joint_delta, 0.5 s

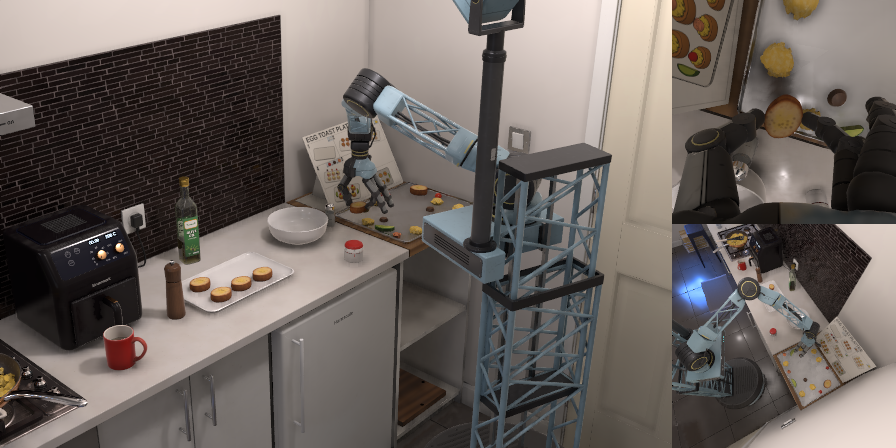R joints -39 64 -51 91 59 54 111, 793 84 68, 1 0 -100, -80 -60 -1, 49, tips 0 -38 176, 30 110 168, 0 34 178, -30 111 167. Torso joints 656. Camera -1778 1578 1354, 80 -43 -42, -48 -88 0

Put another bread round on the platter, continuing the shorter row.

R433417465576455509459485t500503499i500500500m500496499r500500500
